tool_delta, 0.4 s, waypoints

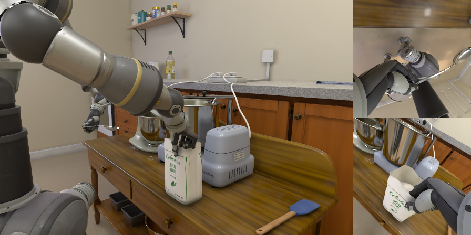R 3 238 694, -19 97 17, 66 0 75, 1, tips 13 32 104, 19 47 106, 5 44 106, -8 34 56, -18 33 50. L -384 220 985, -17 0 -99, 0 -100 0, 0, tips 13 -34 104, 22 -43 105, 4 -44 104, -9 -36 47, -18 -36 43. Camera 408, 0 18 98, 100 1 0

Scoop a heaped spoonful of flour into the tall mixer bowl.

R499499501500500500499t502516493i499489496m499493495r500500497l500500497 L500500500500500500500t502478490i494514493m500507496r500501500l500500500
